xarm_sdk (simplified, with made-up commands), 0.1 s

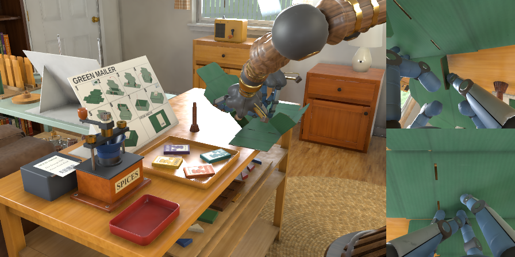R 626 -128 31, 1 1 -100, 67 74 1, 0, tips 0 27 161, 32 10 189, -1 34 190, -33 1 190. L 670 111 68, 40 -55 -73, -20 73 -66, 17, tips 0 2 180, 34 0 132, 0 -34 132, -34 0 132. Base. Camera 165 1340 537, 46 -81 -37, -87 -50 0
right.set_servo_cartesian([625.8, -127.5, 31.1, 179.2, 0.3, 137.9])
right.set_gripper_position(0)
right.move_thumb(0.0, 26.9, 161.5)
right.move_index(32.3, 10.5, 188.8)
right.move_middle(-0.7, 34.0, 190.1)
right.move_ring(-33.0, 1.0, 189.8)
left.set_servo_cartesian([670.1, 111.5, 67.5, -138.0, 10.2, -155.6])
left.set_gripper_position(75)
left.move_thumb(0.0, 2.5, 180.2)
left.move_index(34.4, -0.2, 132.1)
left.move_middle(0.1, -34.4, 132.1)
left.move_ring(-34.2, 0.0, 132.3)
base.move(0.0, 0.0, 0.0)

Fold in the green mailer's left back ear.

right.set_servo_cartesian([624.5, -128.7, 19.0, 180.0, 0.0, 137.7])
right.move_thumb(0.0, 28.7, 158.6)
right.move_index(33.3, 14.2, 188.9)
right.move_middle(-1.0, 30.2, 189.5)
right.move_ring(-36.4, -1.1, 189.9)
left.set_servo_cartesian([666.7, 80.8, 74.7, -141.5, 9.3, -157.1])
left.set_gripper_position(60)
left.move_thumb(0.0, -0.9, 178.7)
left.move_index(34.3, -0.3, 132.8)
left.move_middle(0.2, -34.9, 132.6)
left.move_ring(-34.5, -0.5, 132.2)
base.move(0.1, 0.2, 0.0)
